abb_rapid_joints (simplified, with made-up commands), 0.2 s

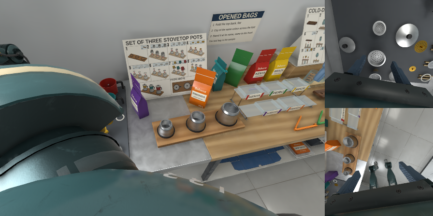R joints 120 17 -98 77 -62 98 -121, 477 -54 376, 0 0 -100, 0 -100 0, 110. L joints 66 127 -101 81 -69 62 -93, 47 715 111, 2 0 -100, -65 -76 -1, 71. Torso joints 389. Base. Head 45 47. Camera 86 57 537, 48 48 -73, 71 -71 0
T_ROB_R: MoveAbsJ [120.5,17.0,-98.3,76.8,-61.9,97.6,-120.5], v10, fine, tool0;
T_ROB_R: g_MoveTo 110.0;
T_ROB_L: MoveAbsJ [66.2,126.7,-101.4,81.1,-68.6,62.2,-93.1], v10, fine, tool0;
T_ROB_L: g_MoveTo 71.3;
Set_torso [389.5];
Set_base [0.0,0.0,0.0];
Set_head [45.0,46.9];

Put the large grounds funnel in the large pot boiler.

T_ROB_L: MoveAbsJ [67.2,125.1,-103.1,78.1,-68.2,61.6,-94.7], v80, fine, tool0;
Set_base [-0.2,0.1,0.0];
